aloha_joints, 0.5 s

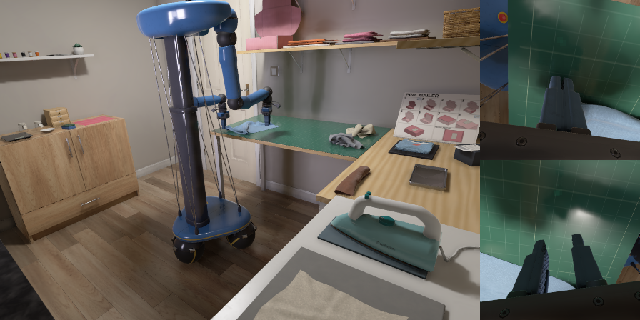R joints 2 0 100 0 -100 -113, 432 -230 882, 0 0 -100, -94 -35 0, 30. L joints -17 -11 101 0 -90 -73, 356 134 827, 0 0 -100, 100 0 0, 2. Torso joints 786. Base. Camera -1194 -1401 1380, 70 62 -36, 65 -76 -6
[-0.290, -0.187, 1.759, -0.002, -1.568, -1.279, 0.02, 0.042, -0.008, 1.753, 0.000, -1.747, -1.968, 0.32, 0.786, 0.000, 0.000, 0.000]

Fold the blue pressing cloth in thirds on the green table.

[-0.289, -0.187, 1.760, -0.002, -1.569, -1.279, 0.00, -0.091, -0.095, 1.814, 0.001, -1.723, -1.666, 0.37, 0.786, 0.000, 0.000, 0.000]
